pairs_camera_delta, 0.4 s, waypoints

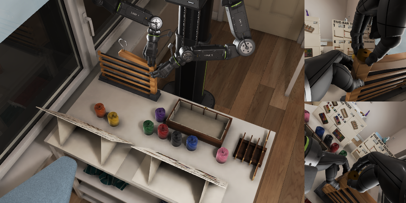R 5 -199 1656, 4 61 79, -31 76 -57, 19, tips 13 24 104, 20 54 105, 5 56 105, -9 36 47, -18 35 43. L 5 -156 1705, -66 13 74, 45 -72 53, 21, tips 12 -20 104, 19 -54 106, 5 -54 105, -9 -36 47, -19 -35 42. Base. Camera 1463, -4 -61 -79

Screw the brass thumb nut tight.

R: position x=-3 y=-1 z=+0 rotation rx=+0.1 ry=+4.7 rz=+6.5 grip=-15 thumb thumb_x=+6 thumb_y=+21 thumb_z=-8 index index_x=-2 index_y=-10 index_z=-4 middle middle_x=-1 middle_y=-15 middle_z=-6 ring ring_x=+0 ring_y=+0 ring_z=+0 little little_x=+0 little_y=+0 little_z=+0 | L: position x=+2 y=+1 z=+0 rotation rx=-0.1 ry=+0.2 rz=+0.0 grip=-15 thumb thumb_x=+3 thumb_y=-43 thumb_z=-23 index index_x=-3 index_y=+26 index_z=-13 middle middle_x=-1 middle_y=+21 middle_z=-11 ring ring_x=+0 ring_y=+0 ring_z=+0 little little_x=+0 little_y=+0 little_z=+0 | base forward=+0 left=+0 turn_left=+0.0
